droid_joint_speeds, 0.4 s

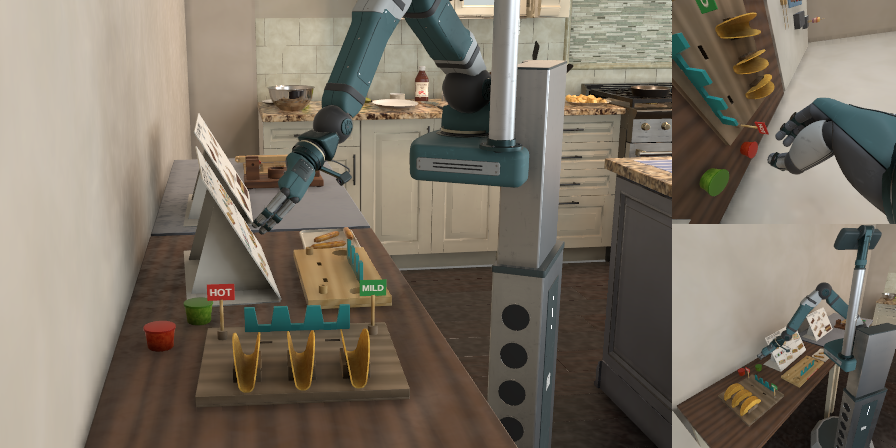R joints -71 38 109 -21 -55, 280 591 207, 61 25 -75, -38 93 1, 23, tips 15 28 124, 21 66 126, 4 66 125. Torso joints 807. Base. Camera -451 1949 597, 38 -89 -25, -92 -40 -1

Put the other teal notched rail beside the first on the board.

[-0.19, 0.48, -0.30, -0.15, 0.00, 0.76, 0.000, 0.000, 0.000, 0.000, 0.000, 0.000, 0.000, 0.000, 0.000, 0.000, 0.000, 0.000, 0.000]
